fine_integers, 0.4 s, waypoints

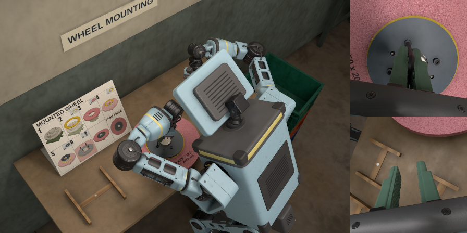R 423 -183 204, -36 41 -84, 88 46 -16, 24. L 403 119 164, 14 21 -97, 81 -59 0, 5. Base. Camera -182 931 1733, 31 -49 -81, -79 -61 6
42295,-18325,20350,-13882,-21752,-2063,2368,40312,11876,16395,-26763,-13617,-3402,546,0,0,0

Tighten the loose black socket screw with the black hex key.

42305,-18329,20338,-13879,-21754,-2072,2368,40248,11626,16792,-26669,-13727,-3472,0,-8,5,-2
